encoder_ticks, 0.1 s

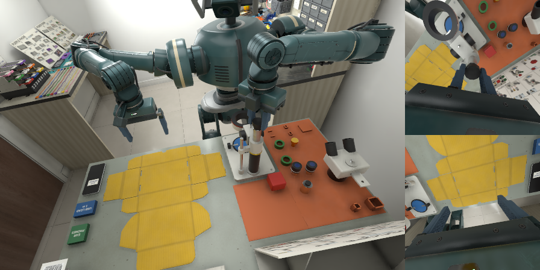R joints 1 109 15 123 -65 93 -144, 320 -359 245, 0 0 -100, 0 -100 0, 110. L joints 106 12 -81 93 -73 101 -151, 395 -19 270, 0 0 -100, 81 58 0, 32. Torso joints 403. Base. Camera 775 -187 667, -69 0 -73, 15 98 -14
2058,3287,2223,3450,1305,3101,412,110,3259,2179,1122,3101,1215,3193,333,32,403,0,0,2048

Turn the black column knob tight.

2055,3291,2226,3450,1307,3099,412,110,3242,2180,1140,3102,1202,3208,156,23,403,0,0,2048
